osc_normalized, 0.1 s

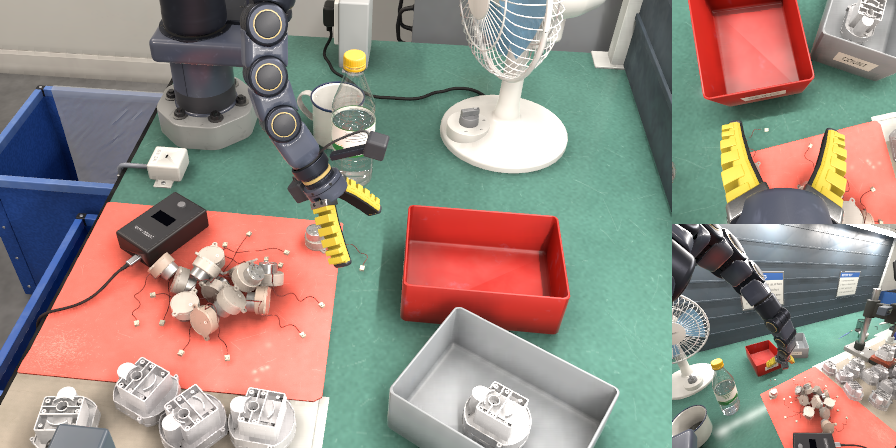R 346 288 95, 16 55 -82, 96 -29 -1, 73. Camera 1007 341 724, -73 -9 -68, -12 99 0

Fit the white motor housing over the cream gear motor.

[0.105, 0.102, 0.034, 0.011, -0.014, -0.036, -0.63]
